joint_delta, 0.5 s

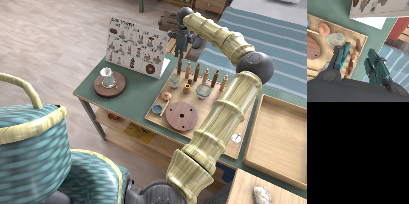R joints 106 40 62 74 107 78 -38, 907 -331 213, -1 0 -100, 92 -38 0, 52. Torso joints 687. Camera 0 -215 1065, 54 3 -84, 3 -100 -2

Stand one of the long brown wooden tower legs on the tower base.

R472496493493491470498500
